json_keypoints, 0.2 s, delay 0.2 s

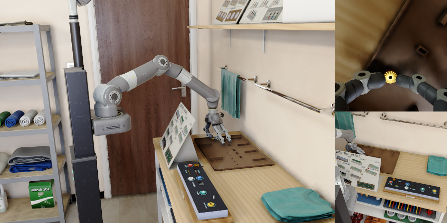R 731 84 17, 1 -3 -100, 33 -94 3, 16, tips 0 -22 158, 30 114 166, 0 18 160, -30 111 167. Base. Camera -190 -1717 738, 31 92 -26, 94 -33 -4
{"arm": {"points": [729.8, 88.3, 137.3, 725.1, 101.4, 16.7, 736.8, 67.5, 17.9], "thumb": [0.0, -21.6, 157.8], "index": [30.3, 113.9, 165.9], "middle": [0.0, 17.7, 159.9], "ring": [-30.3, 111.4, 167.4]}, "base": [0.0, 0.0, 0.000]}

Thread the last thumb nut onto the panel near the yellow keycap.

{"arm": {"points": [724.1, 72.2, 187.2, 721.8, 77.9, 67.0, 729.6, 58.8, 67.7], "thumb": [0.0, -14.1, 154.4], "index": [30.3, 106.1, 171.1], "middle": [0.0, 6.0, 154.6], "ring": [-30.3, 99.6, 174.1]}, "base": [0.0, -0.1, 0.000]}
